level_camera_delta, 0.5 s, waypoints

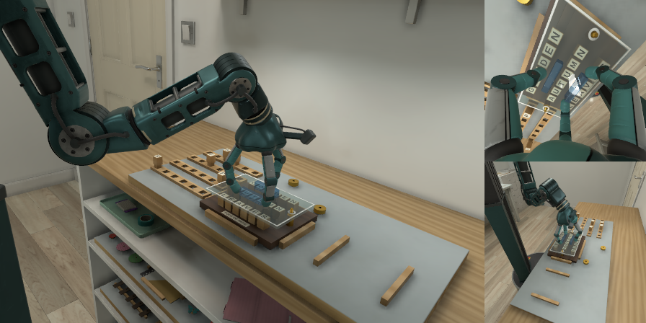R 53 317 638, 5 100 0, -70 3 -72, 72, tips 0 -43 152, 39 23 152, -39 23 152. Base. Camera 402, 2 37 93, 100 -6 0

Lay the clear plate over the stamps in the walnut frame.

R501488501500500501504t500500501i500500500m498501500 B500500500
